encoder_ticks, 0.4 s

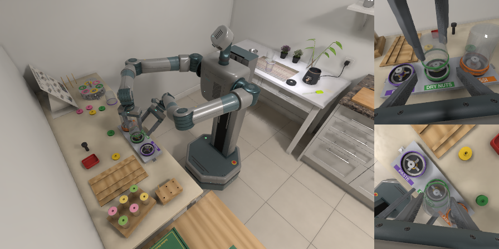R joints 93 30 -87 90 -87 94 -160, 658 -153 132, 0 0 -100, 65 -76 0, 73. L joints 91 -8 -109 107 -144 98 -60, 601 -152 78, 82 0 -57, -1 -100 0, 110. Torso joints 677. Base. Camera 938 711 1048, -44 -53 -72, -77 64 0
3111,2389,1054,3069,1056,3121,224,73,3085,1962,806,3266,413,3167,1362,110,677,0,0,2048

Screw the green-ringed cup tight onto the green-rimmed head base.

3111,2389,1054,3070,1055,3121,225,63,3065,1968,778,3192,384,3095,1336,110,677,0,0,2048
